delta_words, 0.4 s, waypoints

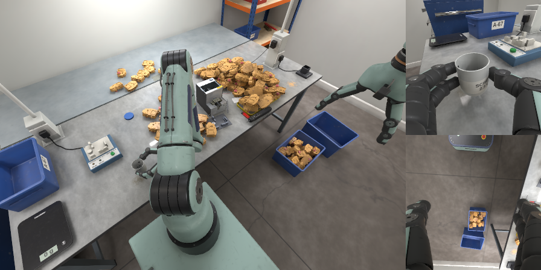R 454 396 354, 0 100 0, -62 0 78, 152, tips 0 -92 177, 15 90 178, -15 90 178. L -297 757 375, -91 29 -28, -30 0 96, 50, tips 0 36 176, 15 -36 178, -15 -36 178. Camera 828, 0 80 60, 100 0 0

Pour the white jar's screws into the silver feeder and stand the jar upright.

R right 0 L right 58 up 32 away 52 cw 12 tipright 2 close 15t500489498i500508498m500510498
